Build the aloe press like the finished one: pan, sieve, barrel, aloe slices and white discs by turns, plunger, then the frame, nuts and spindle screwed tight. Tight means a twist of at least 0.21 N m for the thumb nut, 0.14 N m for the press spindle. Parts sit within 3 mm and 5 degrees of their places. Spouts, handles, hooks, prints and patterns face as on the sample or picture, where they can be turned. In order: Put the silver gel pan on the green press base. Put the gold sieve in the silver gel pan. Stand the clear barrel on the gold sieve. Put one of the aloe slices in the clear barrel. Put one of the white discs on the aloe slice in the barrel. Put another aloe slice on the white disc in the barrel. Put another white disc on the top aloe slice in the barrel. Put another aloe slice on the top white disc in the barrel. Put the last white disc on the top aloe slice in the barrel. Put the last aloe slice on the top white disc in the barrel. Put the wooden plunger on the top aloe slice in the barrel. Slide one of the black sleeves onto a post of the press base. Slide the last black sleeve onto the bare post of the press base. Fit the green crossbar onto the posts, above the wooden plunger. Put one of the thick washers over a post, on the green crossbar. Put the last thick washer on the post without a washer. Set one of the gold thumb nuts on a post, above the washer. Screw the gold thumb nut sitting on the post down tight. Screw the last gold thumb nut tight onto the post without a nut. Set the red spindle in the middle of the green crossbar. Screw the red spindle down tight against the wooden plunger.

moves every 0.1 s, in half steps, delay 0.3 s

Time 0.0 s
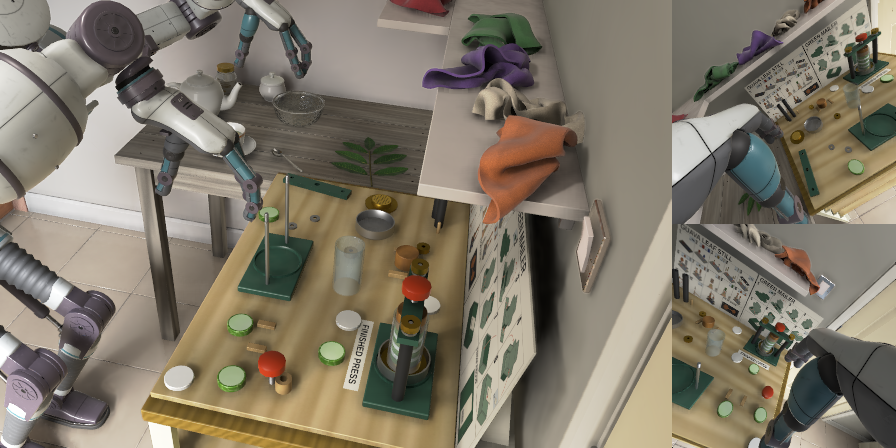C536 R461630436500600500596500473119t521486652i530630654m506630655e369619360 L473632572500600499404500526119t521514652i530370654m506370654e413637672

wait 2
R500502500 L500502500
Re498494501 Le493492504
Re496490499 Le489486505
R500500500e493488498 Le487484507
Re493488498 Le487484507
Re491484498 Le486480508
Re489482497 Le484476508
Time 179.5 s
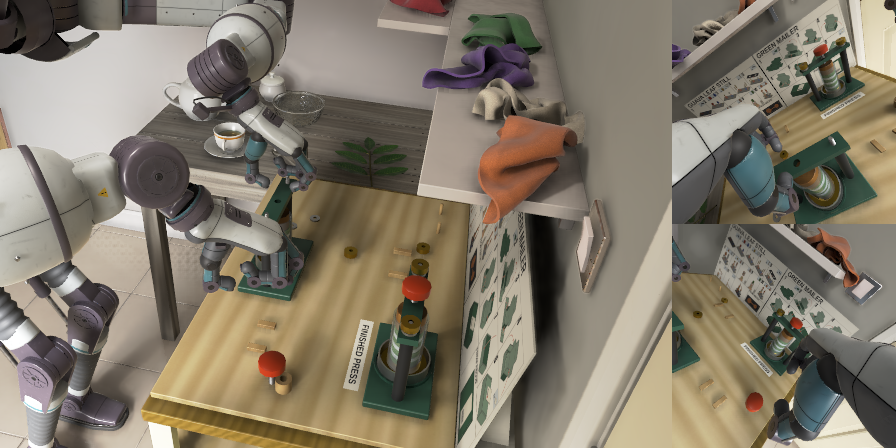C536 R479657415502600501599498512029t524524634i525592635m508554593e354609351 L484665498502600498402503519022t524471633i525412635m509446593e469615619

L511486559500502500500t500495500e471482564
L516490578t500501500i500501500e457484581
L522508587t500497499i500503499m500500499e446496590
L525528585t500502500i500501500m500500501e444504586
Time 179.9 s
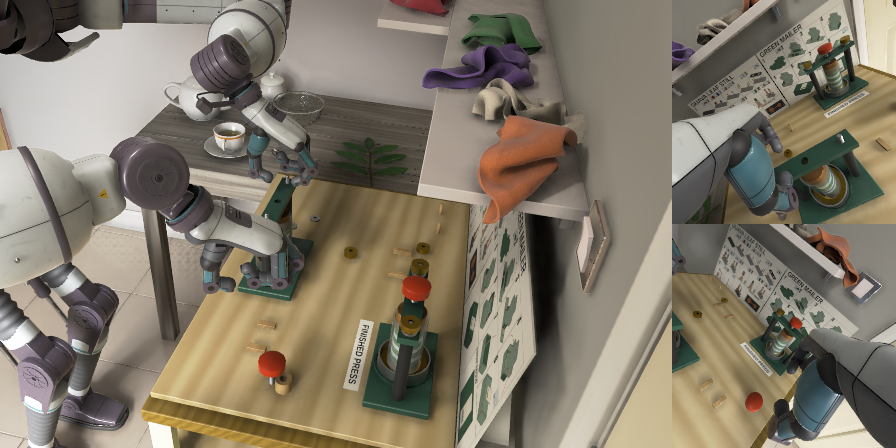C536 R479657415502600501599497512029t524524634i525592635m508554593e354609351 L485663502503600499402503519019t524469633i526415635m509446593e468614623

L527552576500502500500t500498500e445514574
L529566565t500496499i500504499m500500499e450520560
L526578554t500499500i500500501m500500499e459524546
L527582545t500499500i500501500e467526534
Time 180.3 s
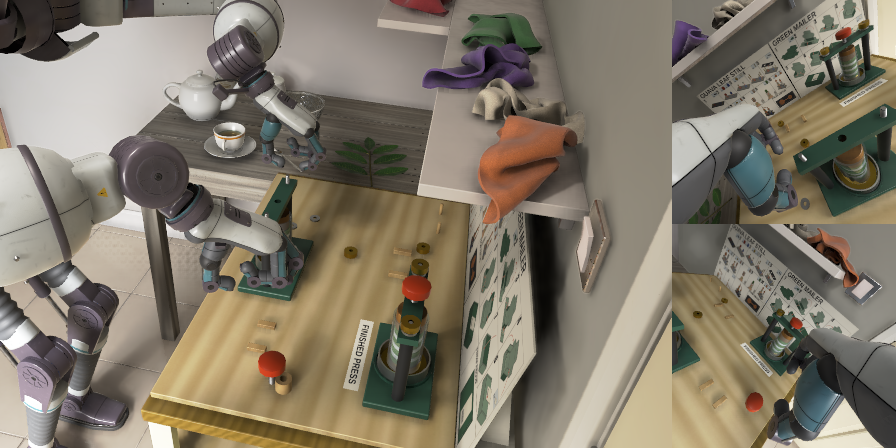C536 R479657415502600501599497512029t524524634i525592635m508554593e354609351 L490667521503600499402503520016t524468633i526417635m509446593e457612641

L525588539500502498500t500501501i500498501m500500501e471528525
L526586533i500499500e476526520
L523584530e482526512
L522574524e487524507
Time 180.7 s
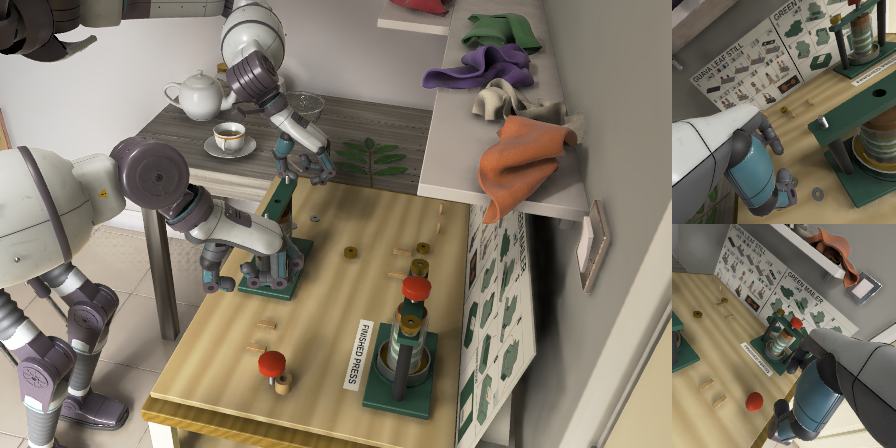C536 R479657415502600501599497512029t524524634i525592635m508554593e354610351 L496684532503600499402503521013t524466633i526419635m509446592e448617652

L516556517
L511536512
L505518505
hold
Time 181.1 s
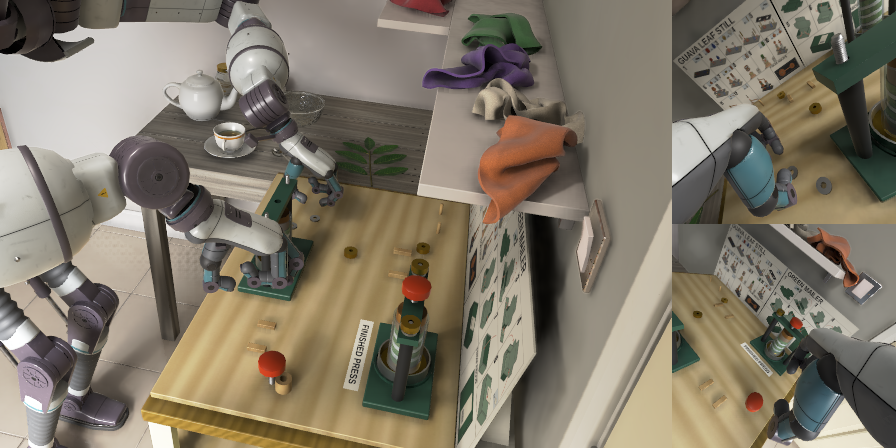C536 R479657415502600501599497512029t524524634i525592635m508554593e354609351 L501700538503600499402503522014t524466634i526418635m509446593e444623655

L500498500
hold
hold
L500500500
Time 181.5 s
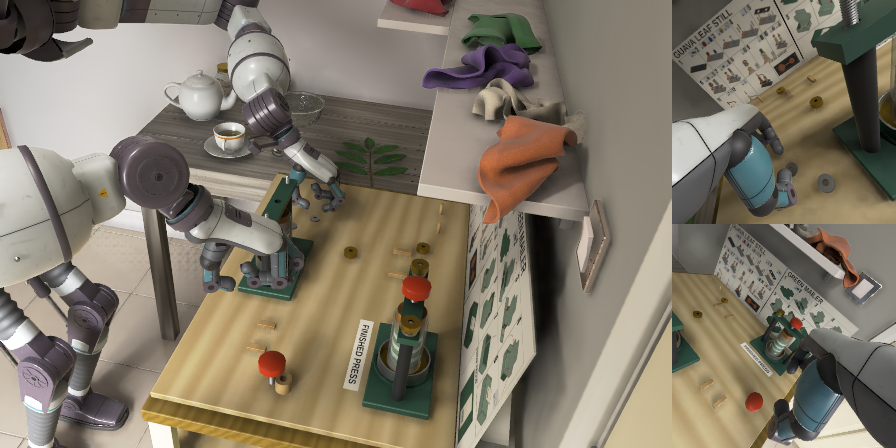C536 R479657415502600501599497512029t524524634i525592635m508554593e354609351 L502705539503600499402504522014t524466634i526418635m509446593e443625655

L500502500
L500506498502502500500
L500510498
L500512498
L500512500
L500510500
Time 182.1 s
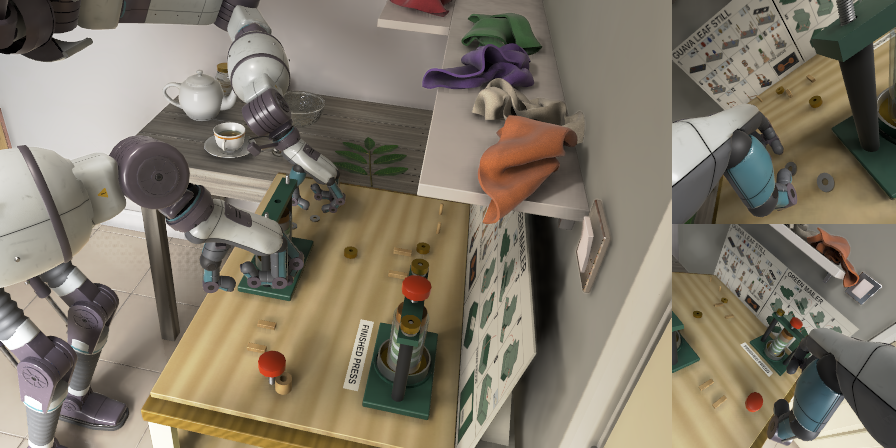C536 R479657415502600501599498512029t524524634i525592635m508554593e354609351 L502705539504600499403504522014t524466634i526418635m509446593e443625655

L500510498
L500510498
L498510500
L498510500
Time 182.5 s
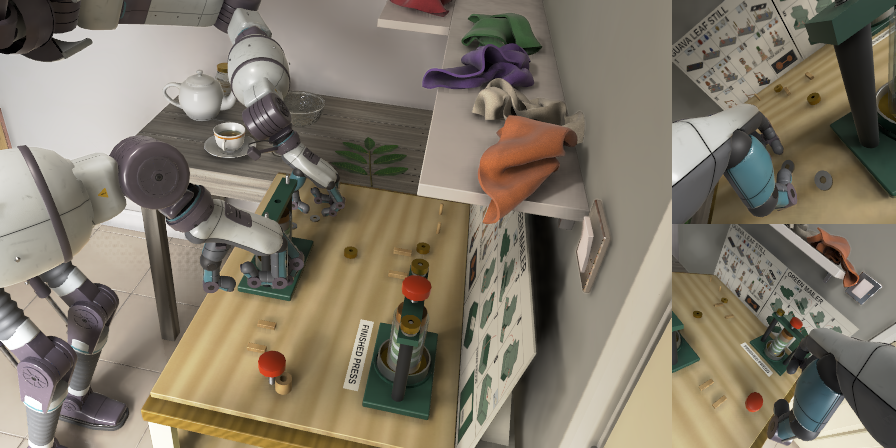C536 R479657415502600501599498512029t524524634i525592635m508554593e354609351 L502708539504600499403504522014t524466634i526418635m509446593e443626654

L500512500
L502512500
L500510502
L500510502
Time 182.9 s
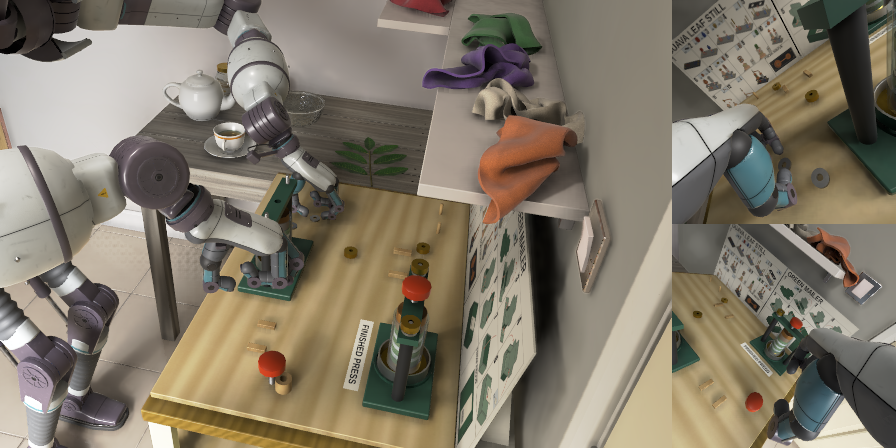C536 R479657415502600501599498512029t524524634i525592635m508554593e354609351 L502710539504600499403504522014t524466634i526418635m509446593e443627654

L500500500
hold
hold
hold
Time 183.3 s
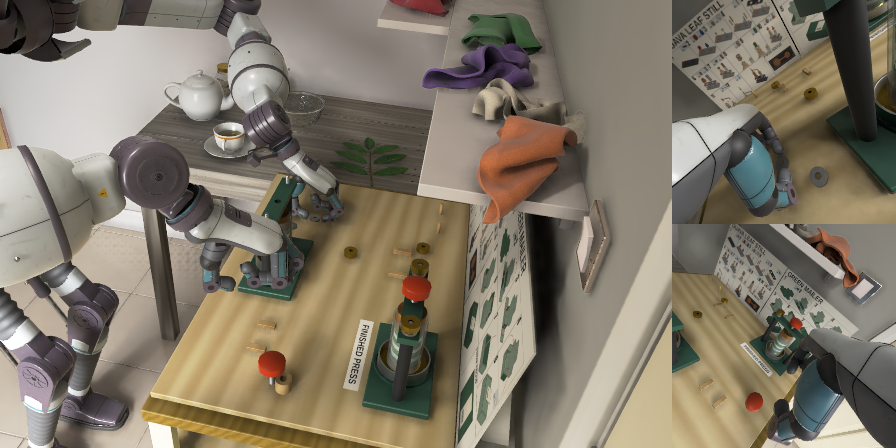C536 R479657415502600501599497512029t524524634i525592635m508554593e354609351 L502712539504600499403504522014t524466633i526418635m509446593e443628654

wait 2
Lt500499500
Lt500496500i500504500
Lt500495500i501505500
Li501505500
Li501505500
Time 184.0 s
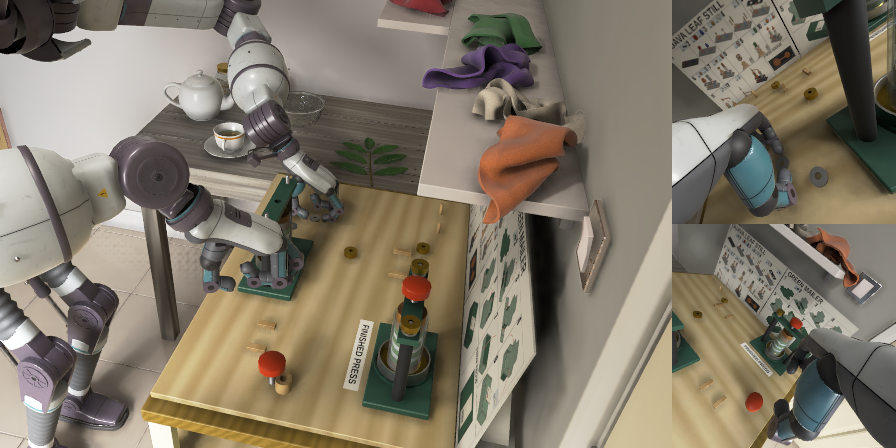C536 R479657415502600501599498512029t524524634i525592635m508554593e354609351 L502711539504600499403504522014t524466633i526418635m509446593e443628654

Lt500499500i500505500
Lt500499500i500505500
Lt500501499i500501499m500500499
L500504500t500497498i501503498m500500497
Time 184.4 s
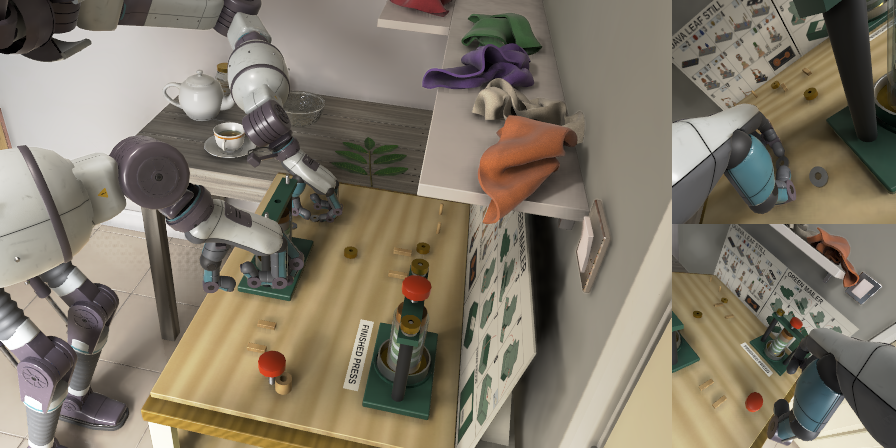C536 R479657415502600501599498512029t524524634i525592635m508554593e354609351 L502711539504600499403504522006t524461633i527424635m509446593e443628654

Lt500494497i501505497m500501496
Lm500500496
Lt501492497i501507497m500500496
Lm500500496
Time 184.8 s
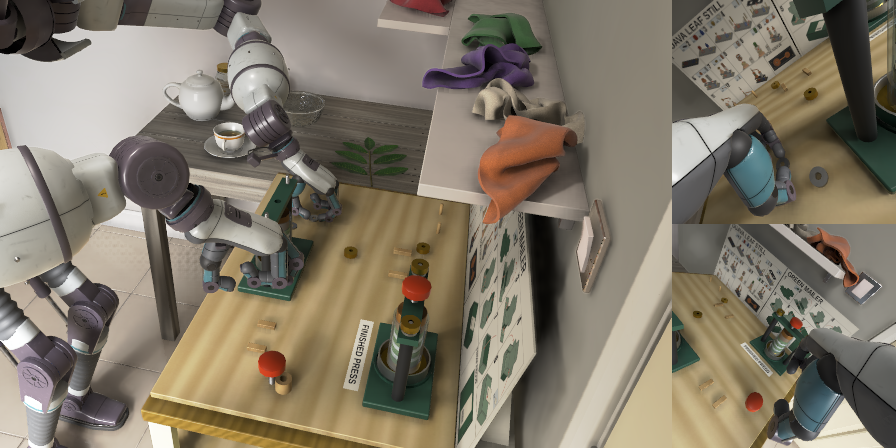C536 R479657415502600501599498512029t524524634i525592635m508554593e354609351 L502711539504600499403504522007t524462633i527425635m509446592e443628654

Lm500500496
hold
Lm500500496
hold
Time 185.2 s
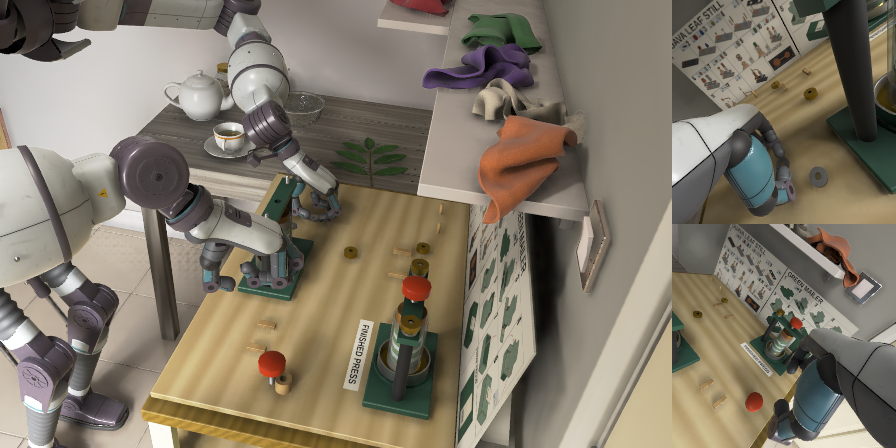C536 R479657415502600501599497512029t524524634i525592635m508554593e354609351 L502712539504600499403504522007t524462633i527425635m509446587e443628654

L500500500m500500497
L500490500m500499497
L500476500
L497452495
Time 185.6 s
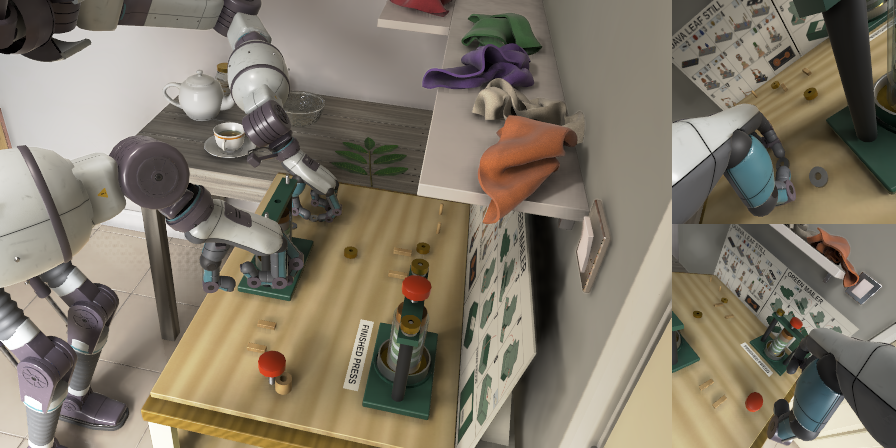C536 R479657415502600501599498512029t524524634i525592635m508554593e354609351 L502712539504600499403504522006t524462633i527425635m509446582e443628654

L491426486
L484408475500502500500e513466495
L478402468500504502500e518462490
L477400460500506502500e523464485
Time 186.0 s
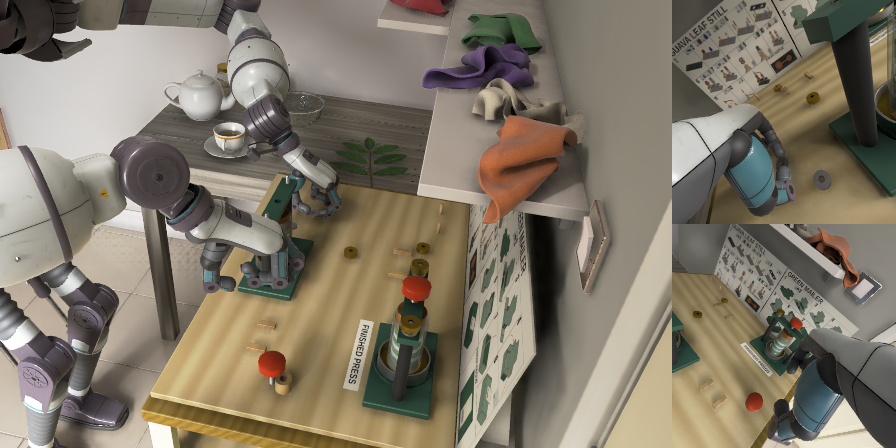C536 R479657415502600501599498512029t524524634i525592635m508554593e354609351 L502706538504600499403504522007t524462633i527425635m509445579e443627654

L475402454e530468477
L473404451500504500500e534470468
L472406447502506500500e538468461
L470414441502506502500e543470453
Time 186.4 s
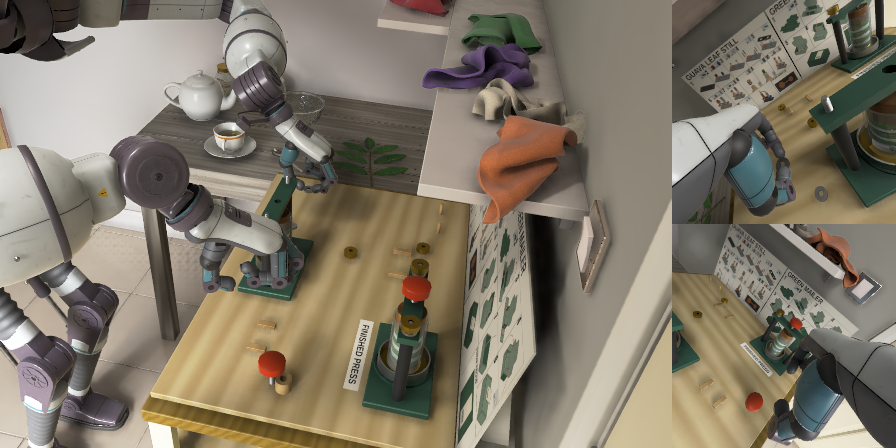C536 R479657415502600501599498512029t524524634i525592635m508554593e354609351 L498685532504600499403504525007t524462633i527425635m509445579e446619653

L470424439500504502500e543472447
L476442446e538476450
L482464457500502500500
L490482474
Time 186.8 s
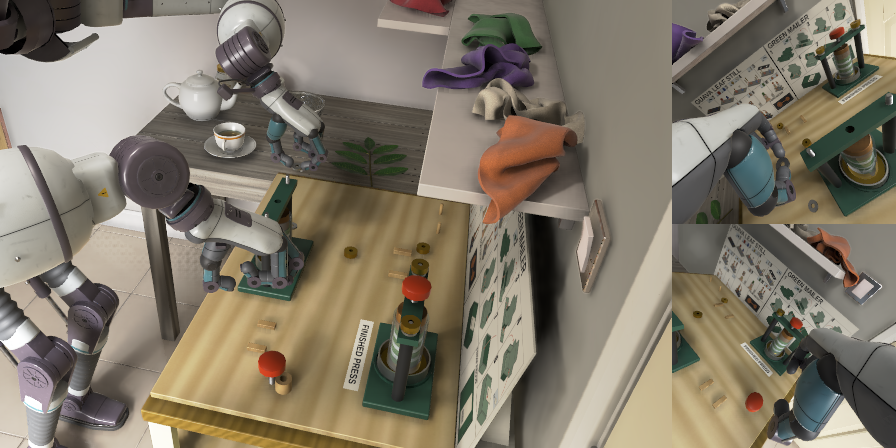C536 R479657415502600501599498512029t524524634i525592635m508554593e355609351 L491665520504600499404504528007t524462633i527425635m509445579e454613645

hold
hold
hold
L500502500
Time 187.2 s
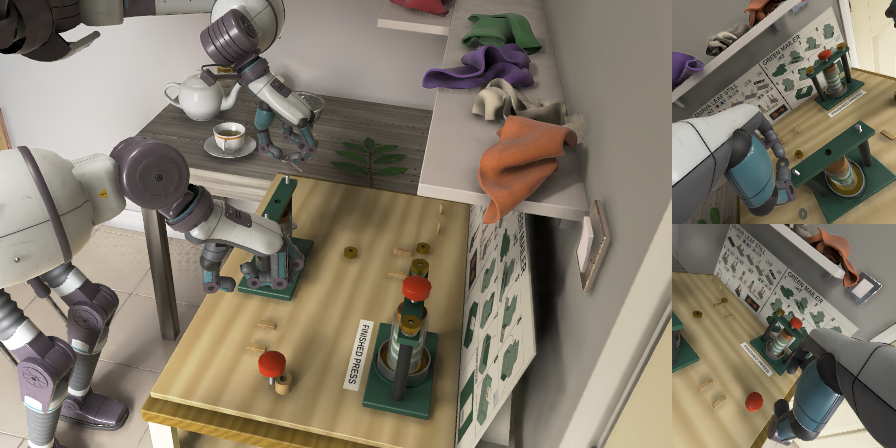C536 R479657415502600501599498512029t524524634i525592635m508554593e354609351 L487656511504600499405504530007t524462633i527425635m509445579e461609636

L502516498
L503530497
L503536497
L502534500
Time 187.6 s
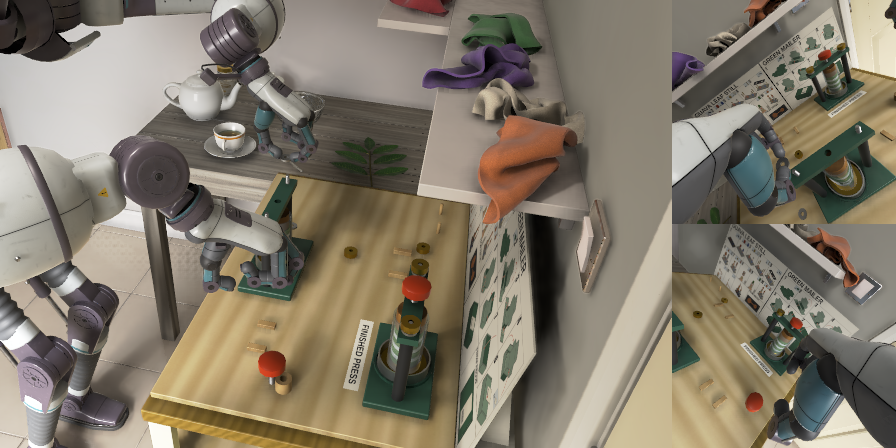C536 R479657415502600501599498512029t524524634i525592635m508554593e354609351 L487656511504600499405504530007t524462633i527425635m509445579e461609636

L500522500
L498508500498500500500
hold
hold
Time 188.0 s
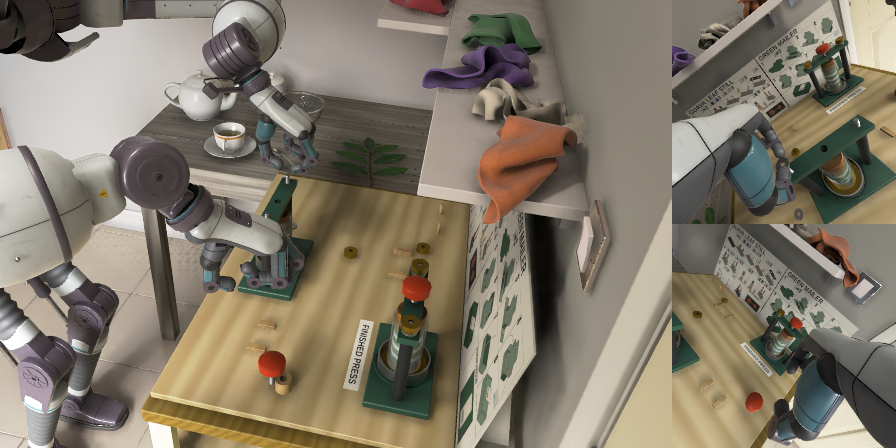C536 R479657415502600501599498512029t524524634i525592635m508554593e354609351 L488663510503600499405504530007t524462633i527425635m509445579e461613635

hold
L500504500
L500508500
L500510500
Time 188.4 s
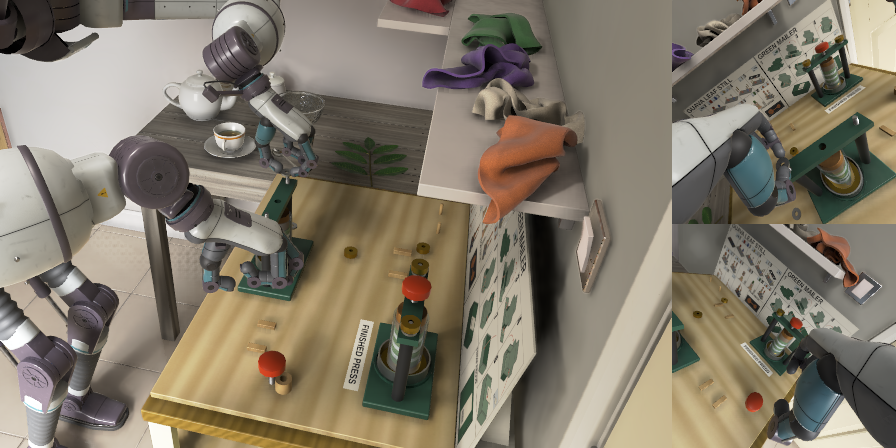C536 R479657415502600501599497512029t524524634i525592635m508554593e354609351 L487664510503600498405504530007t524462633i527425635m509445579e460614636

L500510500
L500510500e500496500
L500510500
L500508500
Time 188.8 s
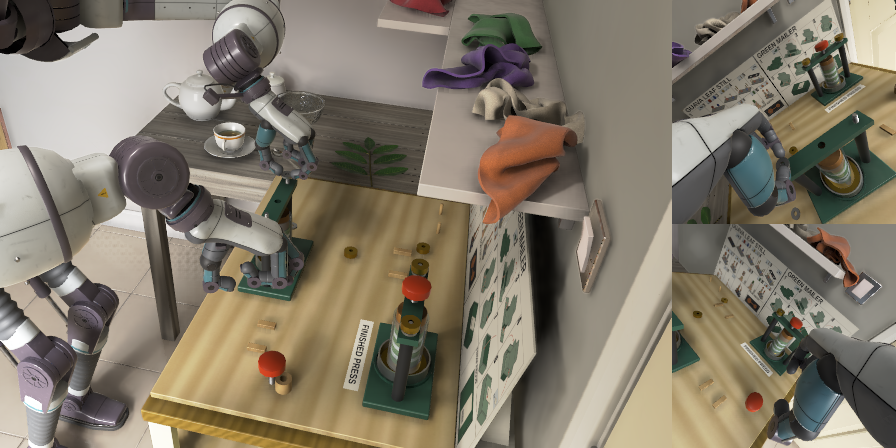C536 R479657415502600501599498512029t524524634i525592635m508554593e354609351 L488666510503600498405504530007t524462633i527425635m509445579e460615636

L500510500
L500508500
L500510500
L500510500
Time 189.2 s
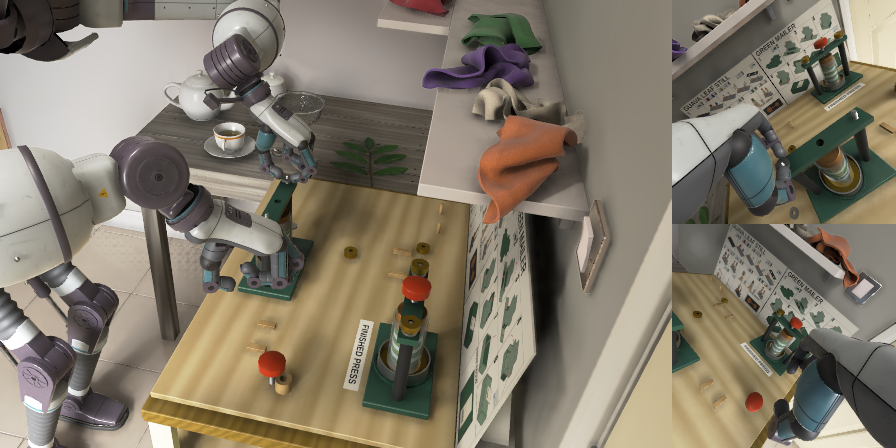C536 R479657415502600501599498512029t524524634i525592635m508554593e354609351 L488668510503600498405504530007t524462633i527425635m509445579e460615636

L500508500
hold
L500500500
hold
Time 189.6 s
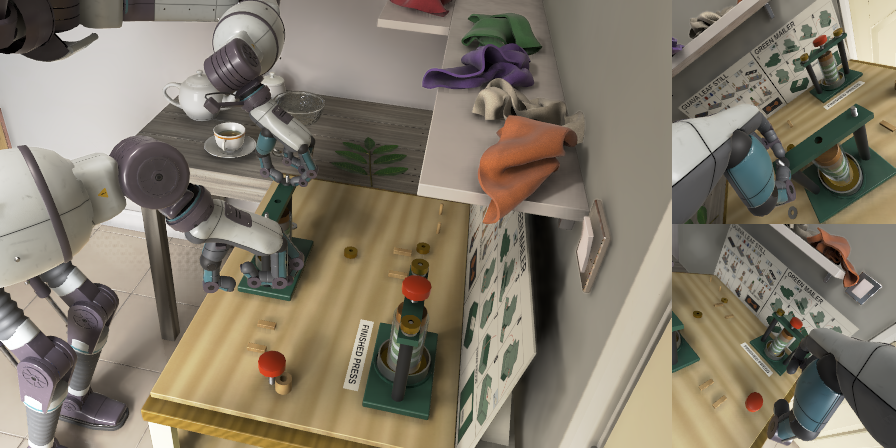C536 R479657415502600501599498512029t524524634i525592635m508554593e354609351 L488670510503600498405504530007t524462633i527425635m509445579e460616636

hold
hold
hold
hold
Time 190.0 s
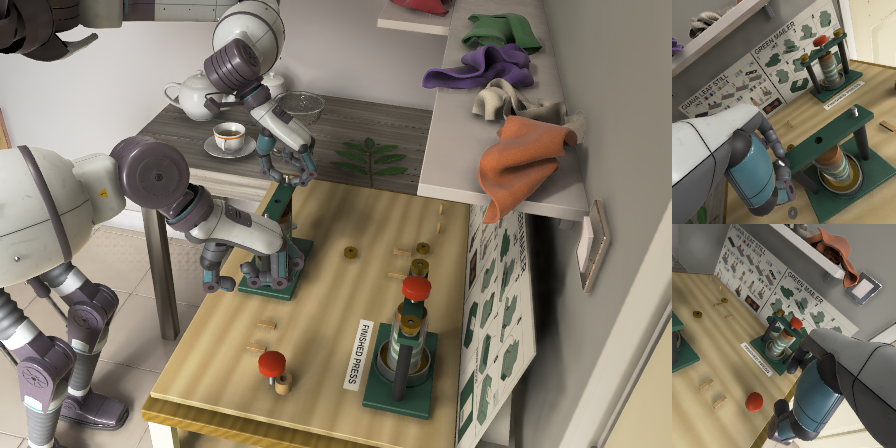C536 R479657415502600501599498512029t524524634i525592635m508554593e354609351 L488670510503600498405504530007t524462633i527425635m509445579e460616636

Lt501496499i501504498
Lt500499500i500501500
Lt500501500i500499500
hold
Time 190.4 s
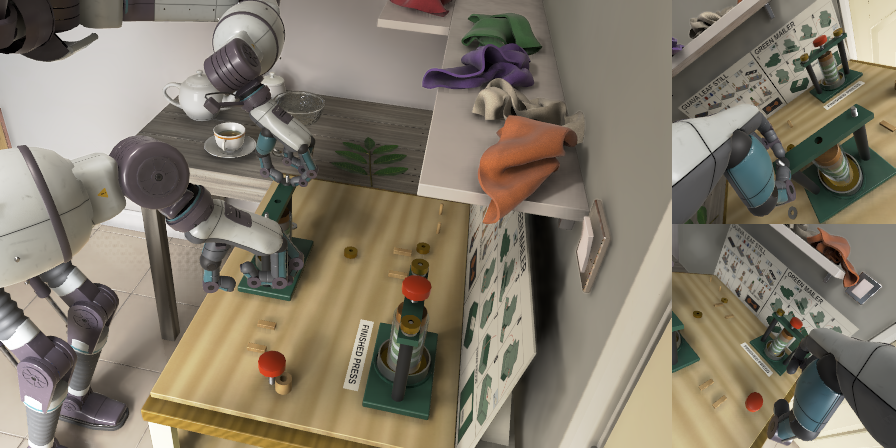C536 R479657415502600501599498512029t524524634i525592635m508554593e354609351 L488670510503600498405504530007t524462633i527425635m509445579e460616636

Lt500502500i500498500
Lt500504500i499495500m500501504
Lt500505500i499493500m500501507
Lt500503500i499494500m500501508
Lt500501500m500500508
